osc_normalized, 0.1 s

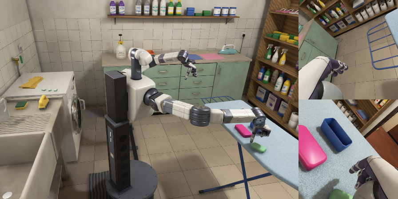R 455 -712 941, -1 -1 -100, 100 -7 -1, 60, tips 15 -5 125, 15 98 125, 6 44 74, -10 40 66, -22 39 60. L 589 -16 1079, 0 0 -100, -100 0 0, 96, tips 15 12 123, 21 -106 124, 4 -106 125, -13 -107 122, -28 -104 102. Base. Camera -719 -1156 1731, 54 71 -46, 80 -60 2

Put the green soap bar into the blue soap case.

[-0.003, -0.016, -0.004, -0.023, 0.017, -0.176, -0.27, 0.000, 0.000, 0.000, 0.000, 0.000, 0.000, 0.000, 0.000, 0.000, 0.000, 0.000, 0.000, 0.000, 0.000, 0.000, 0.000, 0.000, 0.000, 0.000, 0.000, 0.000, -1.00, 0.000, 0.000, 0.000, 0.000, 0.000, 0.000, 0.000, 0.000, 0.000, 0.000, 0.000, 0.000, 0.000, 0.000, 0.000, 0.000, 0.000, 0.000]
